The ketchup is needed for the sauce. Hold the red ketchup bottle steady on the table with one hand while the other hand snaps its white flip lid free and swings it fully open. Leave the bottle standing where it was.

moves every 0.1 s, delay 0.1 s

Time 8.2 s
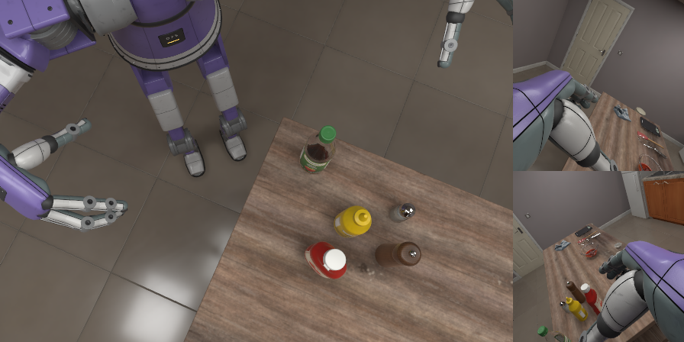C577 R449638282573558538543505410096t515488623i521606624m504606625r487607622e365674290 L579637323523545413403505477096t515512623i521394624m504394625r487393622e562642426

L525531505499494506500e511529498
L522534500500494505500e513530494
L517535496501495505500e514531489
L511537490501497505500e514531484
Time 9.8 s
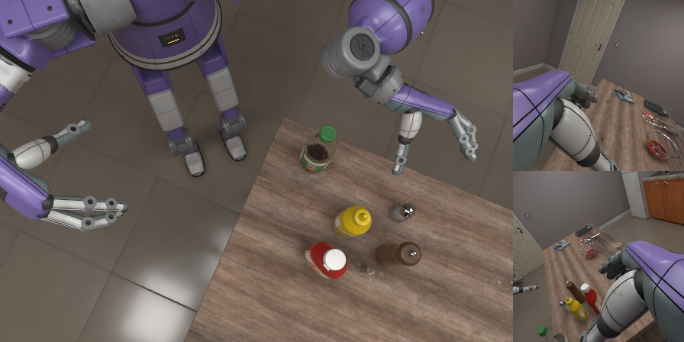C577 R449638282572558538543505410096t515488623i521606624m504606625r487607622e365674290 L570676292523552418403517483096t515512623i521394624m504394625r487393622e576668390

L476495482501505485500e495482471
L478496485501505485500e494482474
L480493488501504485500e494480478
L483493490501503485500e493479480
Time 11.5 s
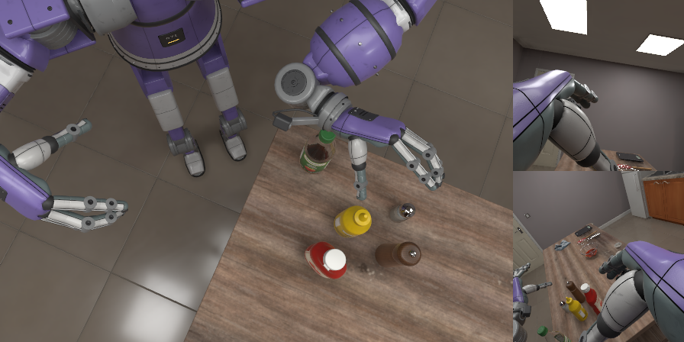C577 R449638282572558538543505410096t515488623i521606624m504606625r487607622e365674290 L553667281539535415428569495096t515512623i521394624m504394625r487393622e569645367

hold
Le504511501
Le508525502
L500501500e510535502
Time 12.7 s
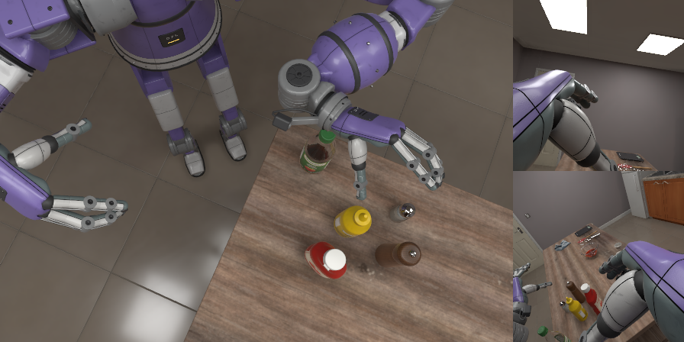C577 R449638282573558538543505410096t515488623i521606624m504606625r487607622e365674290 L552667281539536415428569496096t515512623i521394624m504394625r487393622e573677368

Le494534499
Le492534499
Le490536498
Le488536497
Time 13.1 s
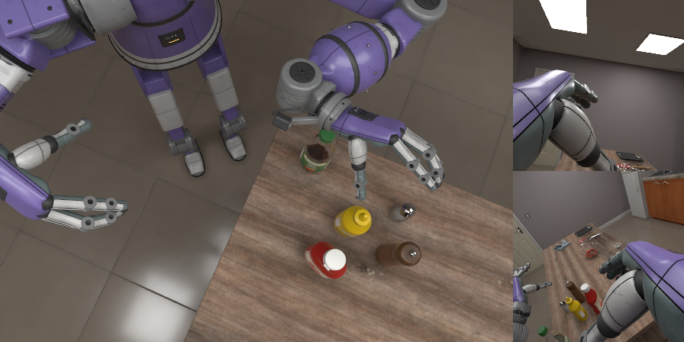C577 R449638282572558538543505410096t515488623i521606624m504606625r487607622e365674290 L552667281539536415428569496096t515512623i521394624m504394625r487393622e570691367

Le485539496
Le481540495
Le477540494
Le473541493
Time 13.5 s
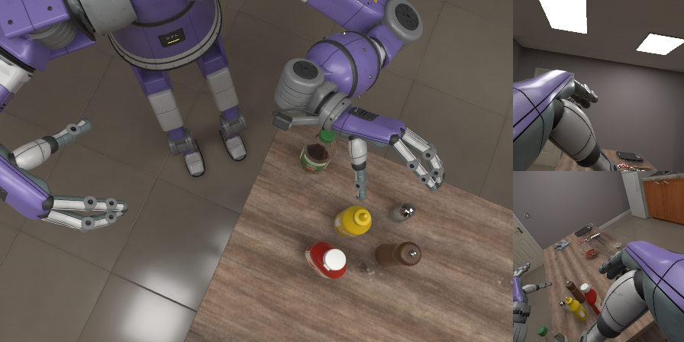C577 R449638282572558538543505410096t515488623i521606624m504606625r487607622e365674290 L552667281539536415428569496096t515512623i521394624m504394625r487393622e565703366

Le468541492
Le463540491
Le458537489
L500500500e460531490
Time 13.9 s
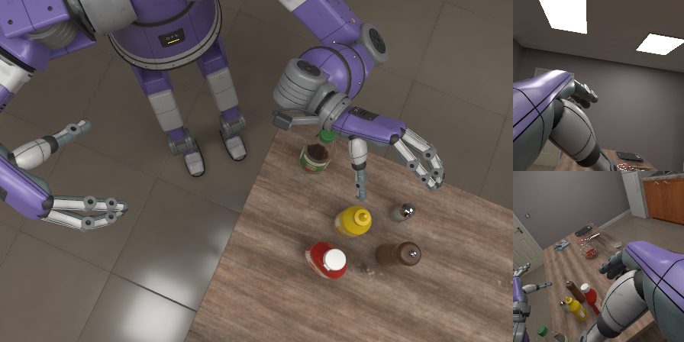C577 R449638282572558538543505410096t515488623i521606624m504606625r487607622e365674290 L552667281539536415428569496096t515512623i521394624m504394625r487393622e548723361

Le474519494
hold
hold
hold
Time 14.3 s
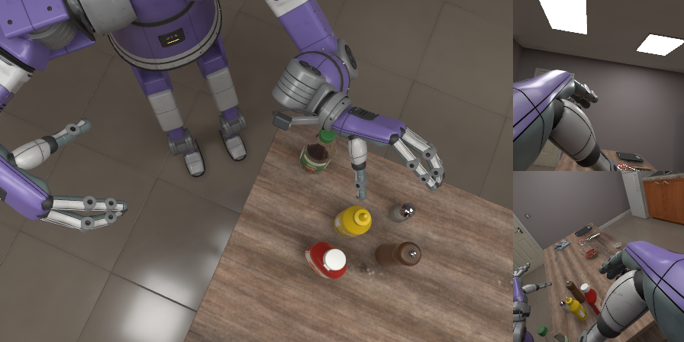C577 R449638282572558538543505410096t515488623i521606624m504606625r487607622e365674290 L552667281539535415428569496096t515512623i521394624m504394625r487393622e541728360

Re488492508 L500500500
Re478484516
Re476481519
Re478481519
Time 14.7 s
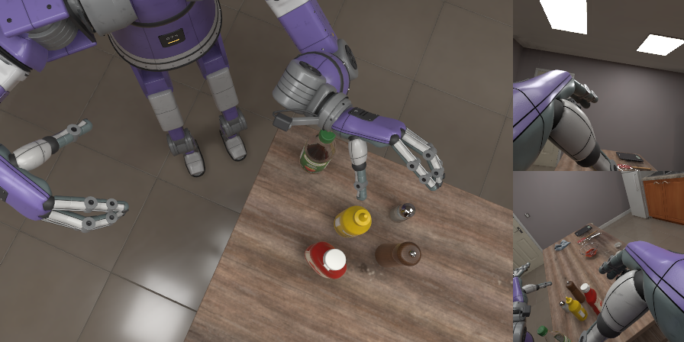C577 R449638282572558538543505410096t515488623i521606624m504606625r487607622e358669295 L552667281539535415428569495096t515512623i521394624m504394625r487393622e541727360

Re482483517
Re485484516
Re487485515
Re489485514
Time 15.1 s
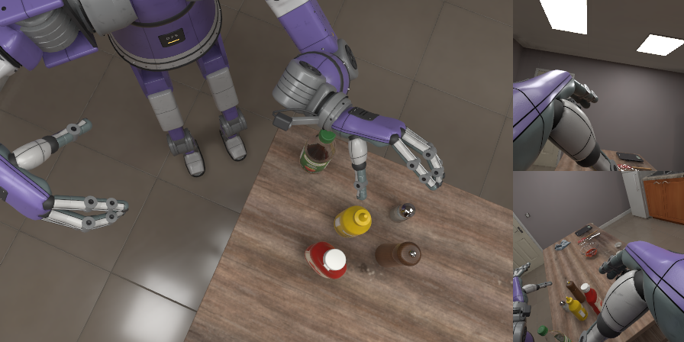C577 R449638282572558538543506410096t515488623i521606624m504606625r487607622e353664300 L552667281539535415428569495096t515512623i521394624m504394625r487393622e541728360

Re492488511
Re493489510
Re493490509
Re493490508
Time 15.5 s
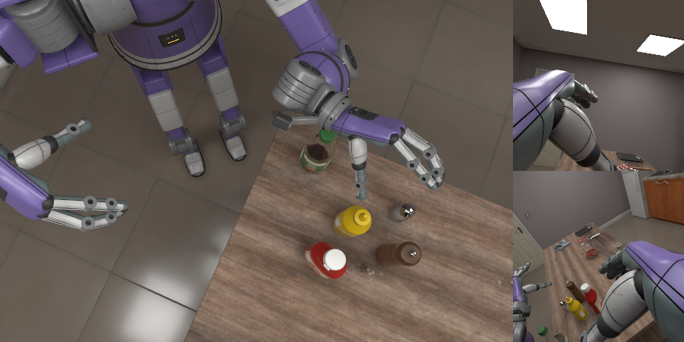C577 R449638282572558538543505410096t515488623i521606624m504606625r487607622e349659305 L552667281539535415428569495096t515512623i521394624m504394625r487393622e541727360

Re495490509 Le500501500
Re497490510
Re496493508
Re497492508
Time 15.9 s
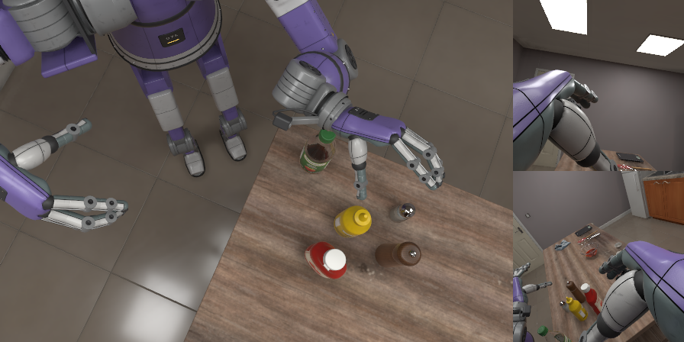C577 R449638282572558538543505410096t515488623i521606624m504606625r487607622e347654309 L552667281539535415428569495096t515512623i521394624m504394625r487393622e541728360

Re497490509
hold
Re497492508
Re497490509 Lt500499500i500501500m500502500r500502500
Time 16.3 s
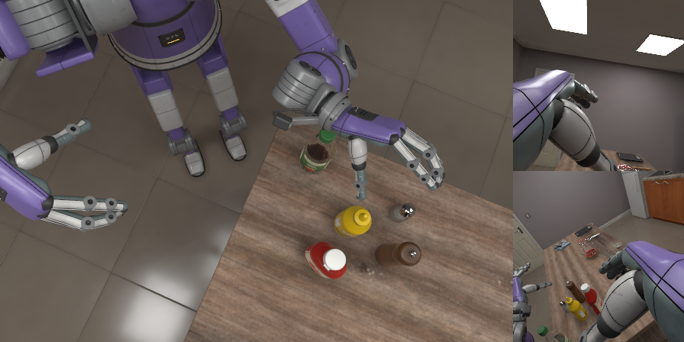C577 R449638282572558538543505410096t515488623i521606624m504606625r487607622e346652312 L552667281539535415428569495096t515512623i521394624m504394625r487393622e541728360

R505508497500502500500 L497502499500499499500t500493501i500507501m500507500r500507500
R512520492500504500500e501504496 L493504499500498498500t500488501i500512501m500512500r500512500
R519532487500506500500e505509489 L489506498499498498500t500486501i500514501m500512500r500512500
R524538483500507499500e507509486 L486508497499497498500t500494500i500505500m500505500r500505500
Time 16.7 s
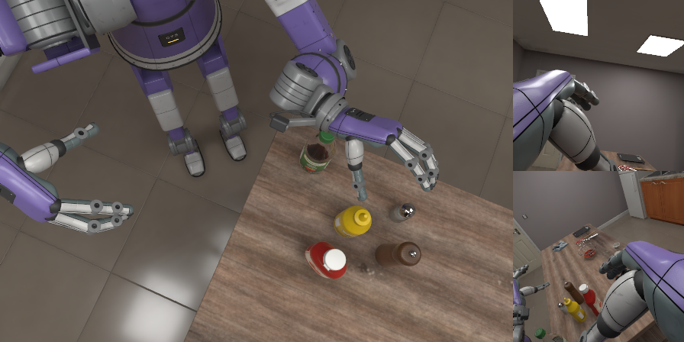C577 R452642281573558536540505409096t515488623i521606624m504606625r487607622e346650313 L551668281541535416429570494089t515505624i521402625m504401625r488400622e540728360

R528542482500506499500 L485509496500497497500t500495500i500504500m500505500r500505500
R528539482500505499500 L485507497499497497500t500494500i500502500m500502500
R530542481501505499500 L485510496500496497500t500498500i500501500m500501500r500501500
R531541480501504498500 L485510496500496497500i500501500m500502500r500501500
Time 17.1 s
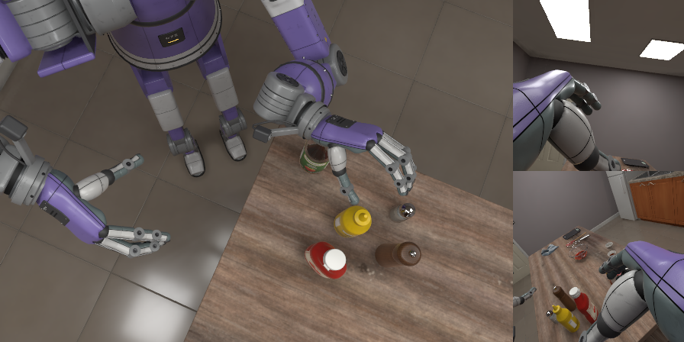C577 R464660273577557529532505405096t515488623i521606624m504606625r487607622e351652305 L545671280546532417432573490070t515494624i521410626m504409625r488409622e534731358

R531541479500503498500 L485510495500497497500r500501500
R531541479500503498500e525497477 L486510496499497497500
R531539480 L486509496499496497500
R532540480501501498500 L486510495499496497500e492503497
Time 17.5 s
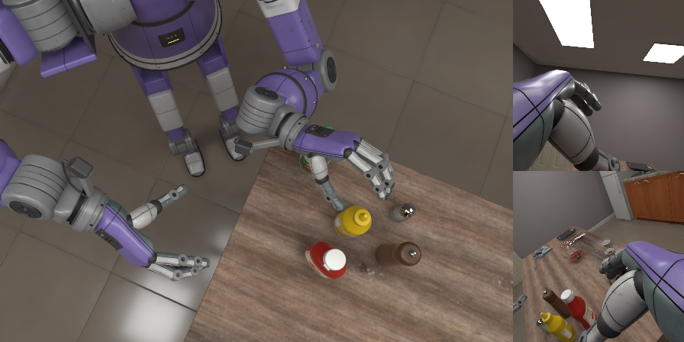C577 R477677264579555527529505404096t515488623i521606624m504606625r487607622e361651295 L539675278552529420436576486070t515495624i521411626m504411625r488410622e529734357

R533538479 L487509494500497497500
R533538479501500497500 L487511494500497497500
R534538480501498497500 L487511495500496497500
R534539479501497497500 L487511494499496496500
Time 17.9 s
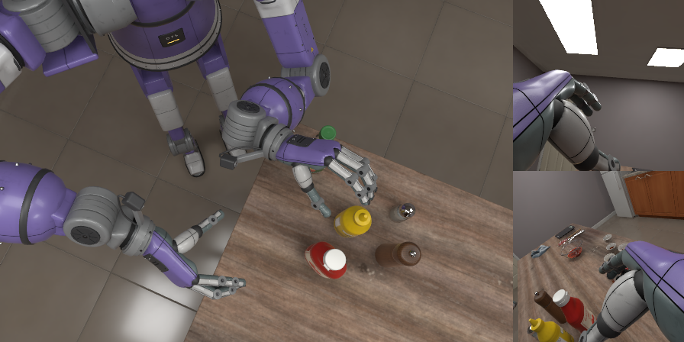C577 R489691257581552528529506405096t515488623i521606624m504606625r487607622e371655287 L534679276557527422440578483070t515495624i521411626m504411625r488410622e527734356

R535537480500496497500 L488511493499496496500e497499495
R537538481500495496500 L488512493500496497500e503495493
R538537482501493495500 L489512493500496497500e502495492
R538536483501491495500e563497490 L490511492500496497500
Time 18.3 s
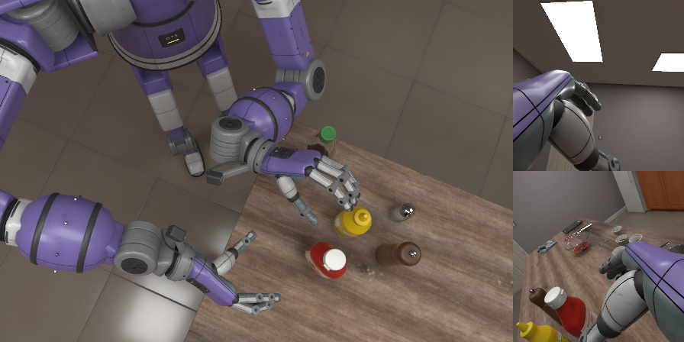C577 R506709249581547536538506407096t515488623i521606624m504606625r487607622e394663278 L528684274564522426446581478070t515495624i521411626m504411625r488410622e525733353

R538535484501488495500e571501494 L490513492500496497500
R538533488500485494500 L491512492499496496500
R534529494501484494500e562534504 L491514491499496496500
R529521500501484493500e552542509 L493512490499496496500
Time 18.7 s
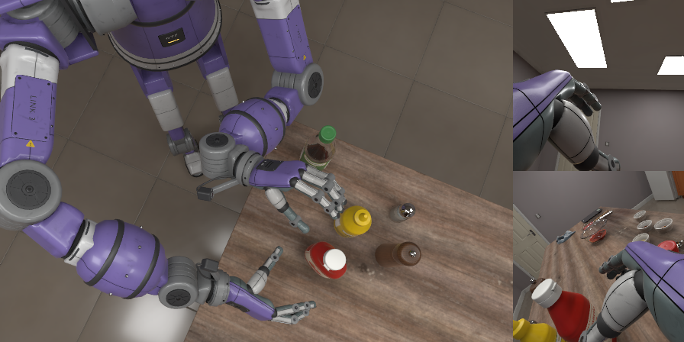C577 R521723245575540552556504417096t515488623i521606624m504606625r487607622e422670278 L525689270569518430452584474070t515495624i521411626m504411625r488410622e521734351

R520513503501486495500e541537512 L494510492500497497500
R514509505500489496500 L496509494500498498500
R507502503 L498504497
R503501502500498499500 L499502499
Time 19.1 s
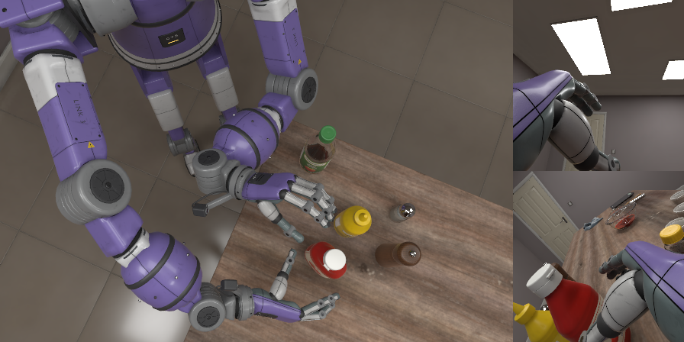C577 R528728247566535566571500429096t515488623i521606624m504606625r487607622e435682282 L523693267573515433457586472070t515495624i521411626m504411625r488410622e519734350

hold
hold
hold
Le490505505
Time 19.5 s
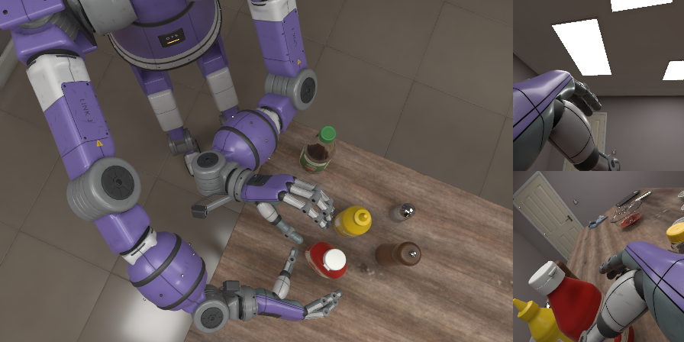C577 R529728248566534567571500430096t515488623i521606624m504606625r487607622e436682282 L522693267573515433456585472070t515495624i521411626m504411625r488410622e519734350

Le478512510
Le469514513
Le467513512
Le473509510
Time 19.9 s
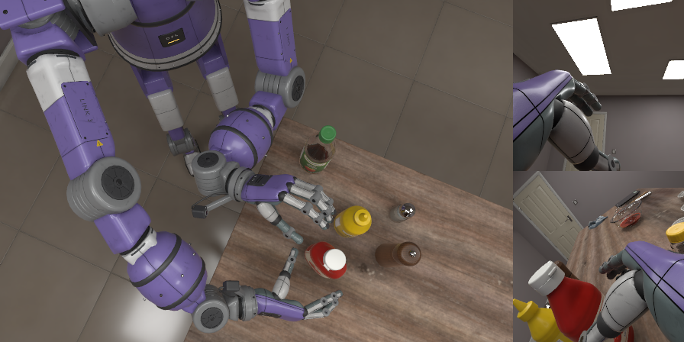C577 R529728247566534567571500430096t515488623i521606624m504606625r487607622e436682283 L522693267573515433456585472070t515495624i521411626m504411625r488410622e508738354

hold
hold
hold
R501501501
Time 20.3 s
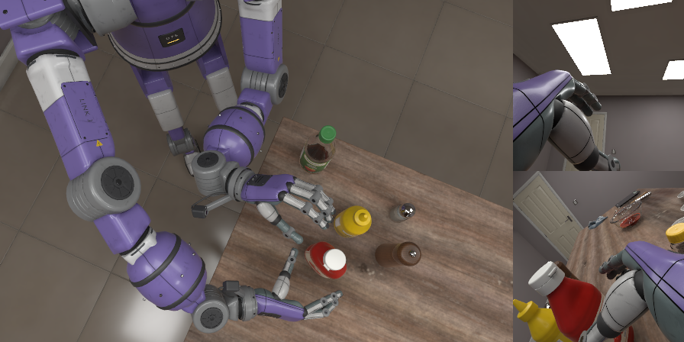C577 R529728247566534567571500430096t515488623i521606624m504606625r487607622e436682282 L522693267572515433456585472070t515495624i521411626m504411625r488410622e504740355

R505503505 L500500500
R510505510
R514506514e501504501
R515507516t500502501i500498501m500497500r500497500
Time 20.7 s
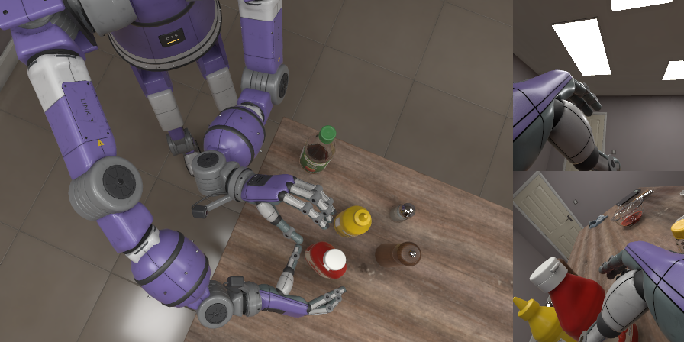C577 R532729251566534567571500430096t515488623i521606624m504606625r487607622e437683283 L522693267573515433456585472070t515495624i521411626m504411625r488410622e504740355

R512507513t500505501i500495501m500495500r500495500
R510505510t500504501m500495500r500495500
R506503505t500506501i500494500m500495500r500495500
R503501502t500506500i500495500m500495500r500495500
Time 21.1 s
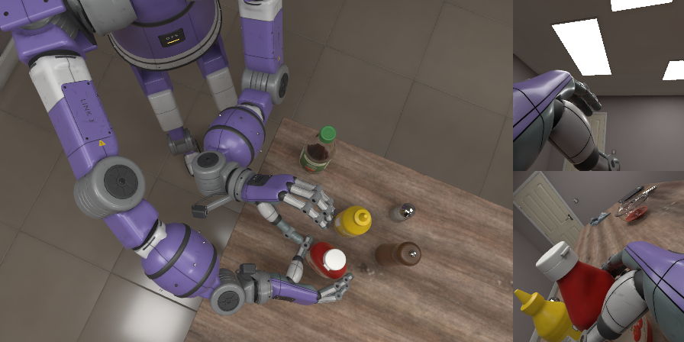C577 R537732255566534567571500430092t515493624i521599625m504601625r488601622e438684284 L522693267573515433456585472070t515495624i521411626m504411625r488410622e504740355

Ri500495500m500495500r500495500
Rt500504500i500495500m500495500r500495500
R501500499t500505500i500495500m500495500r500495500
Rt500506500i500495500m500495500r500495500
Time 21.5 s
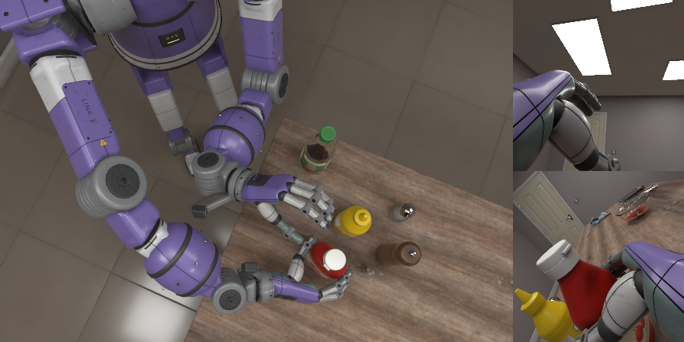C577 R537732255566534567571500430079t515499624i521593625m504594625r488594622e438685284 L522693267573515433456585472070t515495624i521411626m504411625r488410622e504740355

Ri500495500m500495500r500495500
R500501500t500506500i500494500m500495500r500495500
R500502500t500502500i500494500m500495500r500495500
R501502500i500494500m500495500r500495500
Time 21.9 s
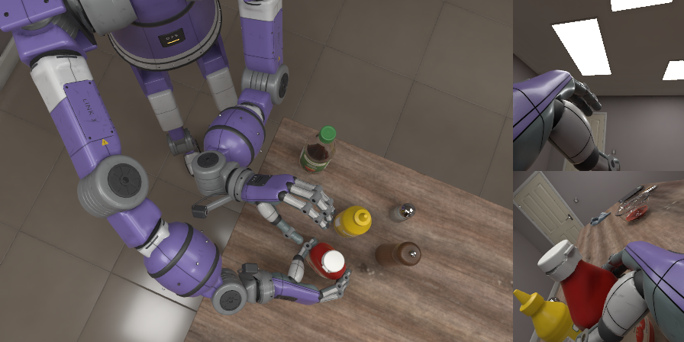C577 R537732255566534567571500430074t515500624i521589625m504590625r488590622e439685284 L522693267573515433456585472070t515495624i521411626m504411625r488410622e504740355

R501502500i500494500m500495500r500495500
Ri500494500m500495500r500495500
Ri500494500m500495500r500495500
Ri500494501m500495500r500495500
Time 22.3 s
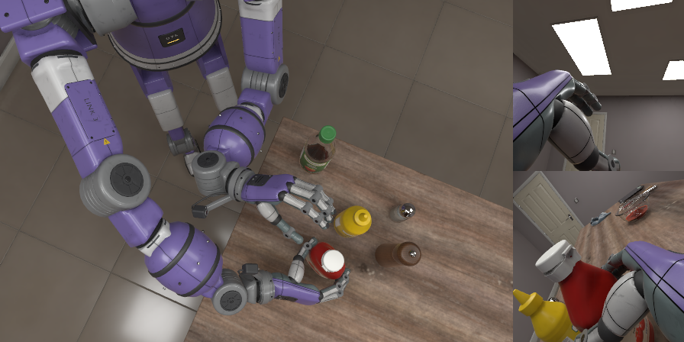C577 R537732255566534567571500430072t516499624i521586625m504587625r488586622e439686285 L522693267573515433456585472070t515495624i521411626m504411625r488410622e504740355

Ri500494501m500495500r500495500
Ri500499500m500495500 L510501494500501500500e511497497
Ri500501500m500495500r500495500 L524503485501502500500e530492492
Rm500495500 L534506478e539486488
Rt499508501i500497500m500498500 L535508475e529485486
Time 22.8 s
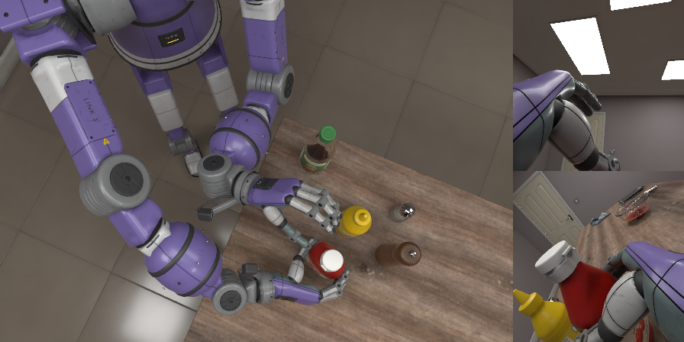C577 R537732255566534567571500430072t516499624i521587625m504585626r488584622e439686284 L529694263572515432456586473070t515495624i521411626m504411625r488410622e514736353

Rt499515501i500492500m500496499r500499500 L527512481500498500500e514491491
Rt500522501i499489500m500494499r500498500 L516519491e504498498
L505521498e500502503
Rt499520499i499490499r499498500 L500519499
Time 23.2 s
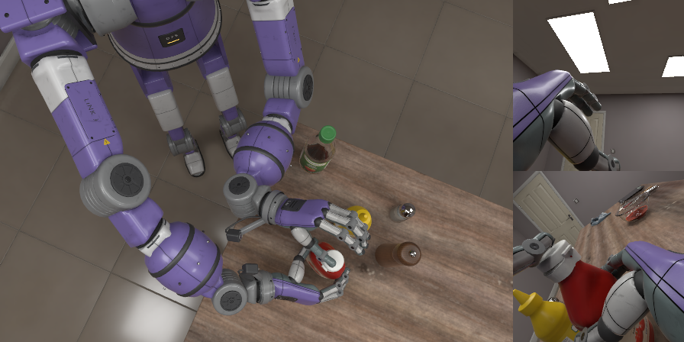C577 R537732255566534567571500430066t517503625i521584626m504585625r488585622e440686285 L538699257573515433457586472067t517492625i521411626m504411625r488410622e518734351

Rt499518499 L498519496501501500500t496506500
Rt499517499i500490499m500493499 L496515493501503500500t493511499
Rt499517499i500489499m500491499r500498500 L496513491502504500500t491516499
L496513491502504500500t491522498
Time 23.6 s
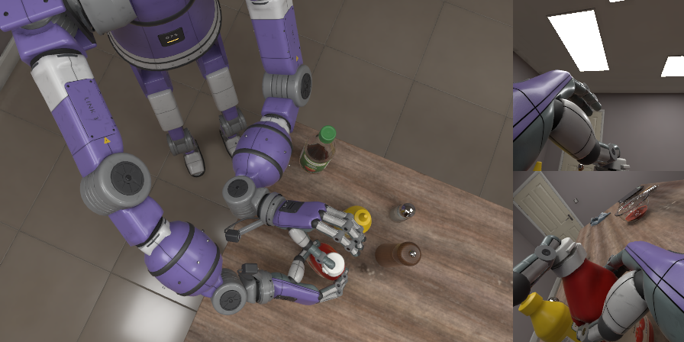C577 R537732255566534567571500429061t517508625i520584625m504585625r487586622e440686285 L536703256570515431455585473054t520479625i521411626m504411625r488410622e517735351

Ri501488500m500491499 L497514491501503499500t491528498
Rt499517499m500491499 L498515492501503499500t490534497
Rr500498500 L503514496501500499500t488536496
Ri500488499 L508508502501497499500t484535495
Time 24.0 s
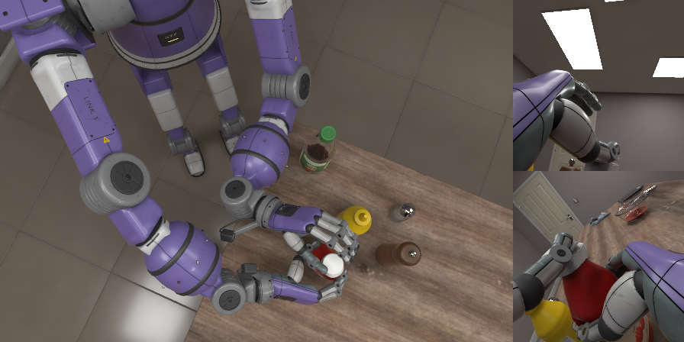C577 R536732255566534567571500429060t517508625i521583625m504585625r488586622e440686285 L534705253567515427454585475056t522481624i521411626m504411625r488410622e516735351

L509485508500495499500t495509498
Rm500491499 L509466511500494499500t501495501
L511465513500492499500t502488502
L514477514500491500500t502486502
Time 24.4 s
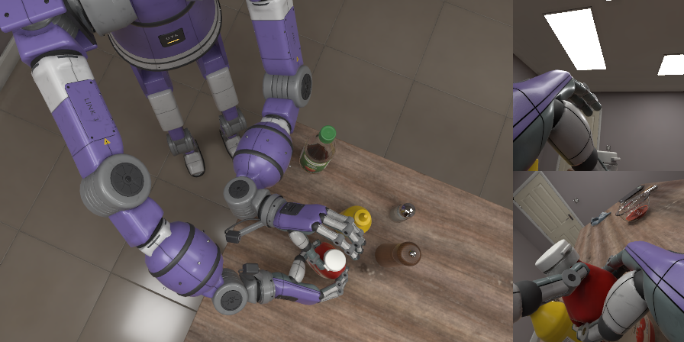C577 R537732255566534567571500430059t517508625i521582625m504583625r488586622e440686285 L537701256571516432456586473087t511513621i521411626m504411625r488410622e517735351

Rr500498500 L514491515500491500500t501487501e507497499
Rt499518498i500489499 L514498515500491499500t500490501e513496499
L513506513500491499500t501495501e511497501
L512512511500492500500t501498501e505500503
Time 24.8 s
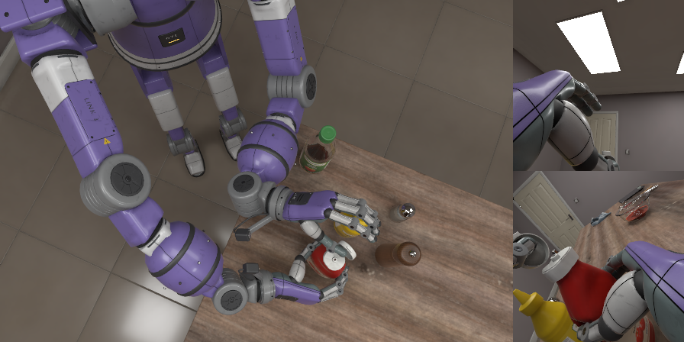C577 R537732255566534567571500430058t516509625i521581625m505582626r488585622e439686285 L543695262579515441460586468072t514497623i521411626m504411625r488410622e520733350

Rt499518498i499489499m499491499 L507505507500495500500
Rr500498500 L500489501500499500500
L497483498500501500500t500501500
Ri500489499 L498490497
